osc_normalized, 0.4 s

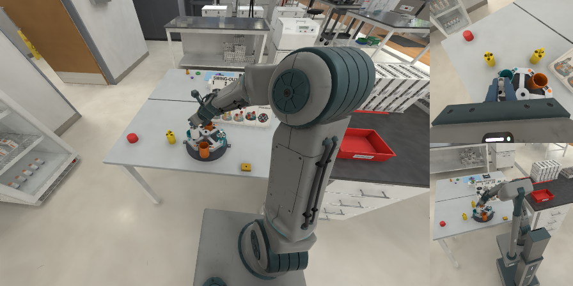R 520 321 212, 35 54 -76, 84 -54 -1, 13. Base. Head 6 50. Camera 0 158 690, 64 7 -77, 11 -99 0

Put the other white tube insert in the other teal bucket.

[0.055, 0.050, -0.004, 0.000, 0.000, 0.000, 1.00, 0.000, 0.000, 0.000, 0.000, 0.000]
